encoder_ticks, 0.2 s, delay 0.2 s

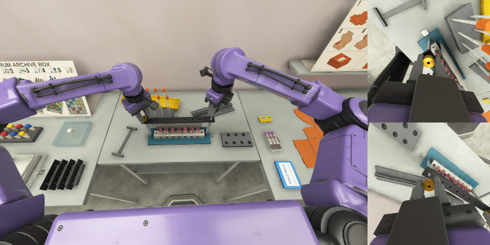R joints 91 45 99 109 -43 -124 -116, 462 -144 219, 0 0 -100, -69 72 0, 25. L joints 112 44 70 109 -47 -97 134, 470 151 180, 0 0 -100, 69 -73 0, 25. Torso joints 805. Base. Head -3 56. Camera 121 -3 649, 56 -3 -83, -5 -100 0
3087,2558,3180,3293,1561,642,731,25,3320,2548,2842,3287,1514,944,3573,25,805,0,0,2048,2017,2686

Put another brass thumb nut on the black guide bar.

3056,2561,3177,3301,1518,668,718,16,3320,2548,2842,3287,1513,945,3573,15,805,0,0,2048,2017,2685
